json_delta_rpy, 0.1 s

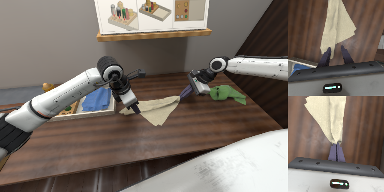R 454 -359 827, 20 31 -93, 97 -20 14, 2. L 439 -81 875, 7 -25 -97, -98 -17 -3, 42. Base. Head -19 49. Camera 144 -25 1302, 62 -21 -75, -32 -95 0

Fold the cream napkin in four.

{"right": {"grip": 0.00}, "left": {"position": {"x": -9.5, "y": -10.9, "z": -0.3}, "rotation": {"roll": 0.2, "pitch": 0.8, "yaw": 2.9}}}
